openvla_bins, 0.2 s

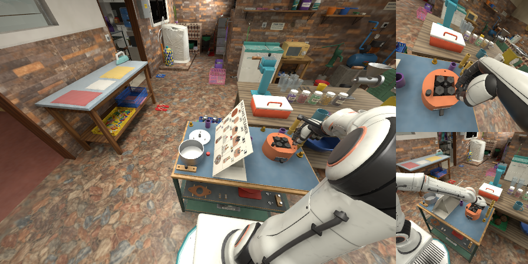R 544 46 727, -8 64 77, 60 -58 55, 6, tips 20 51 177, 34 78 178, 9 78 177, -15 61 80, -31 59 72. Base. Camera 730, 0 -71 -71

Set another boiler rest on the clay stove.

147 137 138 130 123 125 0 128 128 128 128 128 128 128 128 128 128 128 128 128 128 128 128 128 128
